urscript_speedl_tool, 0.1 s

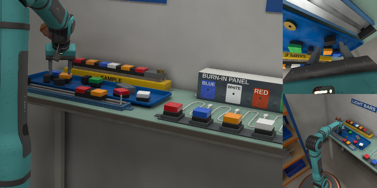R -304 377 1676, -11 89 45, -97 0 -22, 60. Camera 453, 1 26 97, 100 -5 0

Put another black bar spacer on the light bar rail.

speedl(in_tool([0.000, 0.000, 0.000, 0.00, 0.00, 0.00]), a=5)
rq_move(116)
